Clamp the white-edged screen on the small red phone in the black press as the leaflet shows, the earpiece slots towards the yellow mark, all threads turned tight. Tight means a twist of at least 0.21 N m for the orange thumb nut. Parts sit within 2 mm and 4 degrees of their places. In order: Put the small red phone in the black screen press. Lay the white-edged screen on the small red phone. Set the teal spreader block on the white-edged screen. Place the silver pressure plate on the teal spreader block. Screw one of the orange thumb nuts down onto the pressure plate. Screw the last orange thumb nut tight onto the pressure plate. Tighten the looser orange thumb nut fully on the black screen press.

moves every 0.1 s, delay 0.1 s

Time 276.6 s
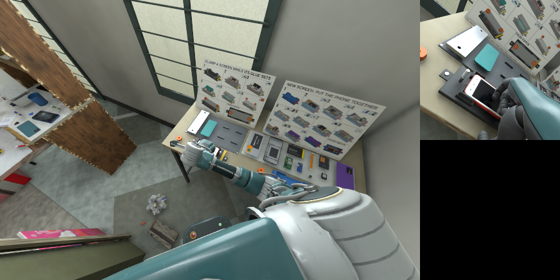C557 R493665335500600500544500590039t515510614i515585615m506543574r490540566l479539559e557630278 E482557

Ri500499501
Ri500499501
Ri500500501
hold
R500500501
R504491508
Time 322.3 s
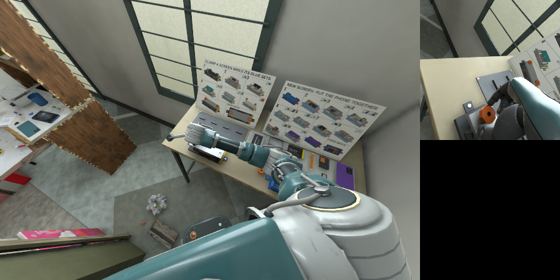C558 R479658352500600500483500599023t515521624i515574626m506543574r490540566l479539559e562616299 E482557

hold
R500499498
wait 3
R503489497500497500500t500497500i500502500
R508480495500494500500
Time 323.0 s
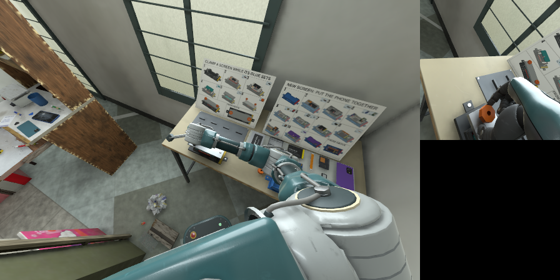C558 R480657351500600500483500599023t515521624i515574626m506543574r490540566l479539559e562616299 E482557

R515482492500489500500
R520492489500483500500
R524499488500480500500
R525500488500480500500
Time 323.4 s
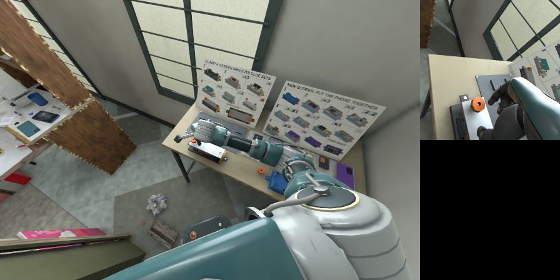C558 R487652349500600500465500594027t515518624i515576626m506543574r490540566l479539559e572612299 E482557

R524500488500480500500
R523500488499480500500
R524500488499480500500
R524500488500480500500
